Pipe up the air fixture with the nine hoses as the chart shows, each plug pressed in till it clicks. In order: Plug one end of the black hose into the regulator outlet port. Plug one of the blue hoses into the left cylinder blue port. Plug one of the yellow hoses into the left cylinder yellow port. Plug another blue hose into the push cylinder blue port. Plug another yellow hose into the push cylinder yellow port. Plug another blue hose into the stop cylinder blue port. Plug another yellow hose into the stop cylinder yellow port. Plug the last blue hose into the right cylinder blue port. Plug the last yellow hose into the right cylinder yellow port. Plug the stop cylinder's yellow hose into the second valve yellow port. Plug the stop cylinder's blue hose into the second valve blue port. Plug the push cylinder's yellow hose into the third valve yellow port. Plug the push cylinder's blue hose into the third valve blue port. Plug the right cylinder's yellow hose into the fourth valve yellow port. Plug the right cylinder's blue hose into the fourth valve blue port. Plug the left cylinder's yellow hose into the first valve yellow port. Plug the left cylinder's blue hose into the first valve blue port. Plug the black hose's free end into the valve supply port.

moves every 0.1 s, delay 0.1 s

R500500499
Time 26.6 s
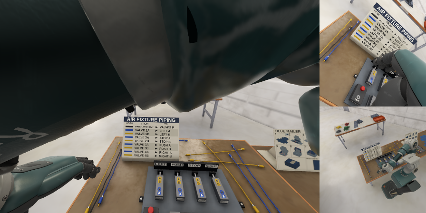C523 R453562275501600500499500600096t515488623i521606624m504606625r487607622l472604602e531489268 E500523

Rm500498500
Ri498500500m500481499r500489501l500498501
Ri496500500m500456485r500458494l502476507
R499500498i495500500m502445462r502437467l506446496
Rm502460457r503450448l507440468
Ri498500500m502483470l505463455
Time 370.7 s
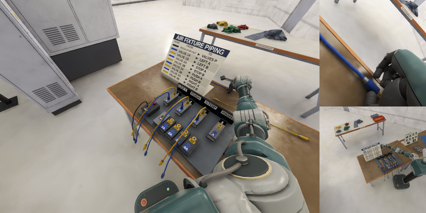C551 R633641409510599511549485586014t517527605i517568608m506544574r490540566l479539560e587590305 E477550

Rt501501502i501497500
R500508498501501499500t501503502i501495500
R500506498i501495500
Rt500503502i500495500
Rt500503501i500495500
R499506499i500495500
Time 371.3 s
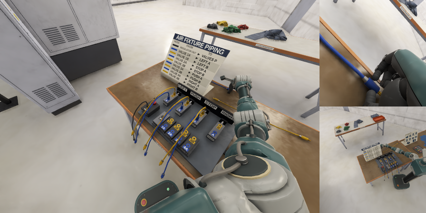C551 R633641408511599512550484585009t517529605i518562608m506544574r490540566l479539560e588591304 E477550

R499506499500500499500t501503501i501495500
Rt501504502i501495500
Rt501499501i500499499
Rt501508497i501491494m500500498r500500498l500500498
Rt502517492i503483487m500500497r500500497l500500497
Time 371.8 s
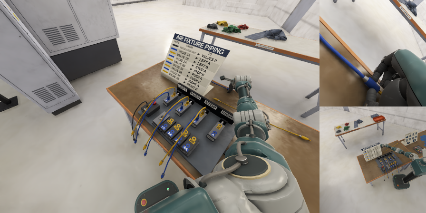C551 R633641408511599512550484585005t517531605i518558608m506544574r490540566l479539560e587591304 E477550

Rt503523488i505478484m500500497r500500497l501500497
R499504498m500500497r500500497l501501497
Rt504522488i505478485m500500497r500500497
Rt504522487m500500497r500500497l500500498
Ri505477484m500500497r500500497l500500498
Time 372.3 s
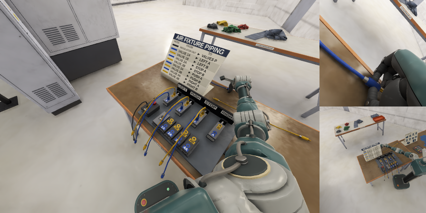C551 R633641408511599511550485585001t517535605i519557607m506544569r490540561l479540555e587591304 E477550

hold
Rm500500498r500501498l501498500
hold
hold
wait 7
R502498495
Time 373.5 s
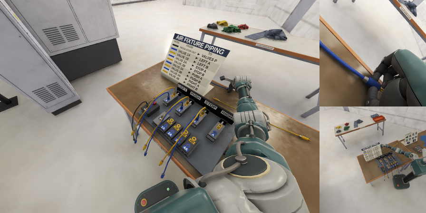C551 R633641408511599512550484585000t517535605i519557608m506544566r491541558l479538554e588591304 E477550

R505493489
R511490480500502500500
R515490473501504500500
R519494468500505500500
R521497465500505500500
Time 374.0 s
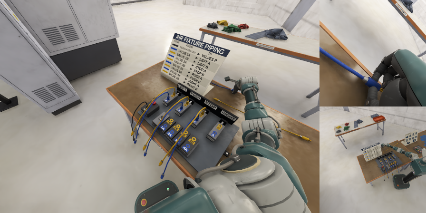C551 R638639399512599511553484583000t516535605i519557608m506544566r491541558l479538554e593593295 E477550

R523497465500504500500
R523498465499504501500
R522498465499505501500
R522499464499505500500
R523499464499505500500
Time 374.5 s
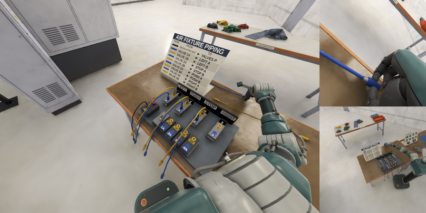C551 R651638381512599509561485578000t516535605i519557608m506544566r491541558l479538554e603594279 E477550

R523500464499505501500
R522500465499505501500
R522500465499504501500
R522500465499504501500
R522500465499504501500
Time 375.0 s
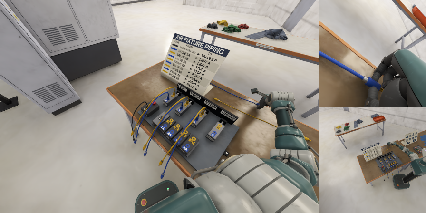C551 R664638362511599507567488573000t516535605i519557608m506544566r491541558l479538554e606595267 E477550

R521500468499504501500
R518500471498504501500
R515499475499503500500
R513500479499503500500
R509500484
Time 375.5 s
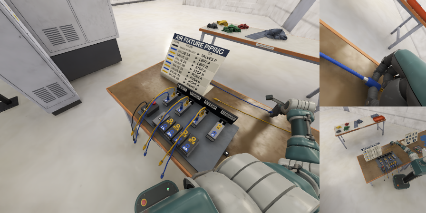C551 R675639347510599505572490568000t516535605i519557608m506544566r491541558l479538554e608596258 E477550

R506499489499501500500
R504499492500501500500
R502499495500501500500
hold
R499499499
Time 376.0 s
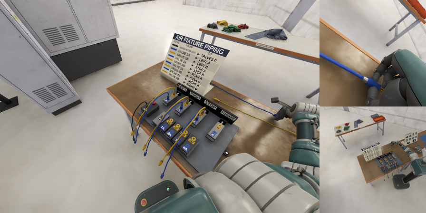C551 R678639342509600504574491567000t516535605i519557608m506544566r491541558l479538554e608596256 E477550

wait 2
R499501499t502511494i502487493
Rt500501500i500499500
Rt500499500i498500500
R498500500t501498500i497501499
Rt501497499i500501498
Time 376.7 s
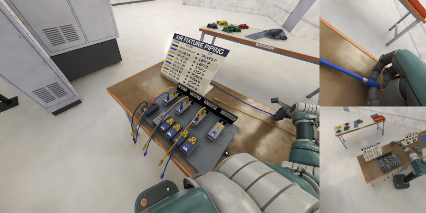C551 R678639342509600503574491567002t516535606i520560610m506544566r491541558l479538554e608596256 E477550

R499498500499500499500t500497500i499501499
R498489500494500496500t500491502i498509499m500500503r500500502l500500501
R497481501489501493500t500492501m500500506r500500504l500500503e509483507
R497482502487501492500t501496500i499506499m500500506
R497488502487501492500i500501500m500500505
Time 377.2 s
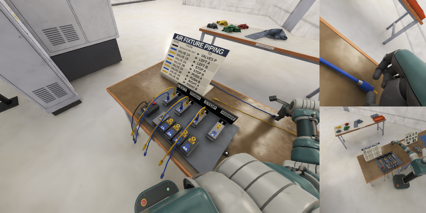C551 R678635342515599495574492567015t516526607i518567608m506544569r491540560l479538555e610593257 E477550

R496492502487500492500t501501500r499500502l500500501
R495494502486500491500
R496494502486501491500r500500502l500501501
R496494502487501491500r500500502
R496494502487501492500r500500502l500501501
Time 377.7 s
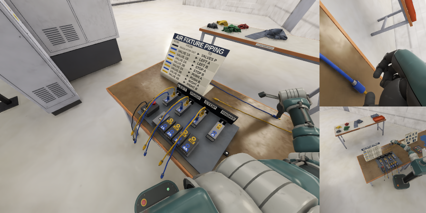C551 R678631343530591471574497567015t517525606i518568608m506544574r490540564l479538558e612585263 E477550

R496495502488501492500r500500502
R498496501492500495500l500500501
hold
R499498498500500500500
hold
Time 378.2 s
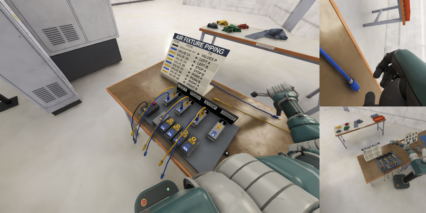C551 R677629343539581456574500567015t517526606i518568608m506544574r490540566l478539559e613580269 E477550

R499500498500500499500
R502504498496499495500
R504510497493499491500
R505517496492498490500
R505521496493498492500
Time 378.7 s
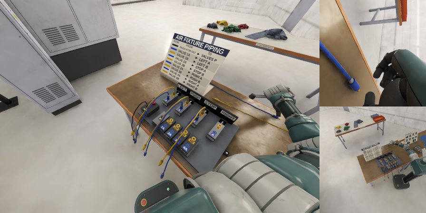C551 R679630343545575452574499568015t517526606i518568608m506544574r490540566l478539559e613580270 E477550

R503514497496499495500
hold
hold
hold
hold
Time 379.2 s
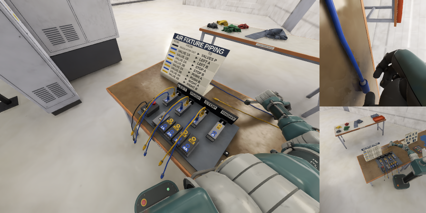C551 R680636342552568448572497569015t517526606i518568608m506544574r490540566l478539559e611581273 E477550

hold
R498505498
R498511498
R498511499
R498507499
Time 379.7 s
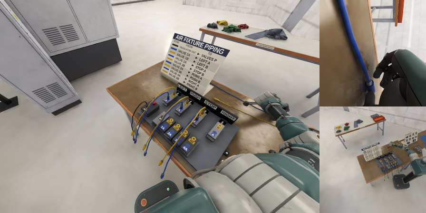C551 R680640342552568448572497569015t517526606i518568608m506544574r490540566l478539559e611582273 E477550

R499504498
hold
Rt502500501
hold
Ri499500500
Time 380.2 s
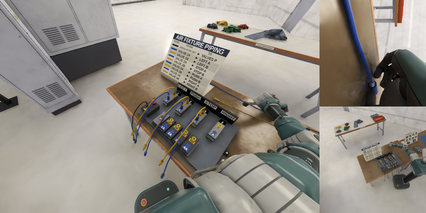C551 R681640342552568449572497569015t516526606i517568607m506544574r490540566l478539559e611583275 E477550

Rt502502501i500497500
Rt502504501i500495501
Ri501495500
Rt502504500i501495500
Ri501495500
Ri501495500
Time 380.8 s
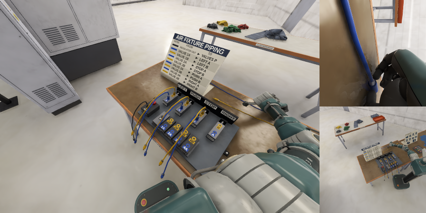C551 R681640343552568449572497569009t516530606i518565608m506544574r490540566l478539559e610583275 E477550

Rt501502500i500495500
Rt501503501i501495500
Ri501495500
Rt501503501i501495500
R498503496t501503500i501494500
Rt502503498i501495497r500500499
